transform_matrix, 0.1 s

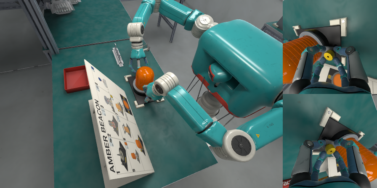R 454 -252 808, 6 44 -89, 36 83 43, 33, tips 0 -23 123, 23 0 123, 0 23 123, -23 0 123. L 471 -82 807, -4 -45 -89, -54 76 -36, 32, tips 0 22 123, 23 0 123, 0 -23 123, -23 0 123. Camera 733 271 1398, -30 -51 -81, -90 42 7
right matrix: -0.932 0.358 0.060 0.454 0.346 0.826 0.444 -0.252 0.109 0.435 -0.894 0.808; gripper: 0.033; thumb: 0.000 -0.023 0.123; index: 0.023 0.000 0.123; middle: 0.000 0.023 0.123; ring: -0.023 0.000 0.123
left matrix: -0.840 -0.542 -0.040 0.471 -0.469 0.761 -0.449 -0.082 0.274 -0.358 -0.893 0.807; gripper: 0.032; thumb: 0.000 0.022 0.123; index: 0.023 0.000 0.123; middle: 0.000 -0.023 0.123; ring: -0.023 0.000 0.123

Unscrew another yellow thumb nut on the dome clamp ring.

right matrix: -0.965 0.258 0.054 0.455 0.257 0.872 0.417 -0.252 0.061 0.417 -0.907 0.809; gripper: 0.026; thumb: 0.000 -0.019 0.123; index: 0.018 0.000 0.123; middle: 0.000 0.018 0.123; ring: -0.018 0.000 0.123
left matrix: -0.780 -0.624 -0.037 0.471 -0.555 0.718 -0.420 -0.083 0.289 -0.307 -0.907 0.808; gripper: 0.024; thumb: 0.000 0.019 0.123; index: 0.019 0.000 0.123; middle: 0.000 -0.020 0.123; ring: -0.019 0.000 0.123
